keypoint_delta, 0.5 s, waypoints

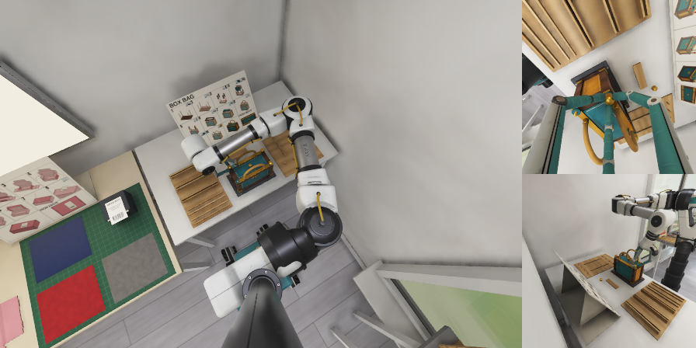R -149 964 406, 27 95 16, 42 -26 87, 15, tips 0 -14 199, 13 7 199, -12 6 199. Base. Camera 1113, 0 93 36, 100 0 0

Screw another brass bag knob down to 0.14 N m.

R500501500500497517498503484t500504499i492497497m507496497 B500500500
